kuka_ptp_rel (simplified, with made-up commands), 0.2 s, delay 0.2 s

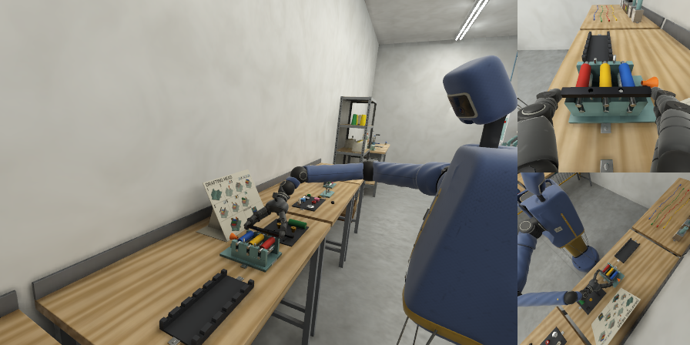R joints 79 46 -86 104 -41 28 153, 735 8 960, -13 84 -53, 99 11 -6, 152, tips 0 -84 179, 15 89 178, -15 101 174. Torso joints 656. Base. Camera 124 909 1455, 58 -79 -21, -80 -60 5

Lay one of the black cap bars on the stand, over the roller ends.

PTP_REL {A1 -0.25, A2 -0.03, A3 -0.07, A4 -0.13, A5 0.07, A6 -0.07, A7 -0.28}
GRIP(140.8)
